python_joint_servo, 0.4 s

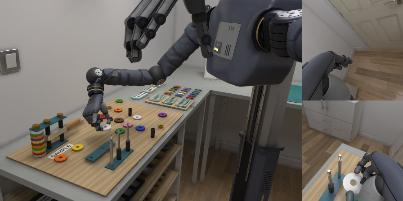R joints 30 24 -26 81 73 -80 -25, 512 -111 980, -37 28 -88, 60 80 0, 24, tips 16 20 106, 16 74 108, 6 45 65, -10 42 58, -21 41 52. L joints 70 74 -30 107 79 -98 25, 480 414 1362, 0 0 -100, -100 0 0, 96, tips 15 12 123, 21 -106 124, 4 -106 125, -13 -107 122, -28 -104 102. Torso joints 870. Camera 623 767 1423, -29 -89 -35, -96 29 4
right.servo_j([0.519, 0.413, -0.452, 1.405, 1.280, -1.390, -0.431])
right.gripper.move(0.024)
right.move_thumb(0.016, 0.020, 0.106)
right.move_index(0.016, 0.074, 0.108)
right.move_middle(0.006, 0.045, 0.065)
right.move_ring(-0.010, 0.042, 0.058)
right.move_little(-0.021, 0.041, 0.052)
left.servo_j([1.227, 1.298, -0.525, 1.873, 1.374, -1.707, 0.433])
left.gripper.move(0.096)
left.move_thumb(0.015, 0.012, 0.123)
left.move_index(0.021, -0.106, 0.124)
left.move_middle(0.004, -0.106, 0.125)
left.move_ring(-0.013, -0.107, 0.122)
left.move_little(-0.028, -0.104, 0.102)
torso.move(0.870)

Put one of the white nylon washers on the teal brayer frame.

right.servo_j([0.666, 0.291, -0.564, 1.328, 1.314, -1.531, -0.513])
right.gripper.move(0.009)
right.move_thumb(0.016, 0.023, 0.106)
right.move_index(0.017, 0.070, 0.106)
right.move_ring(-0.010, 0.041, 0.058)
right.move_little(-0.021, 0.040, 0.053)
left.servo_j([1.228, 1.297, -0.525, 1.873, 1.374, -1.708, 0.434])
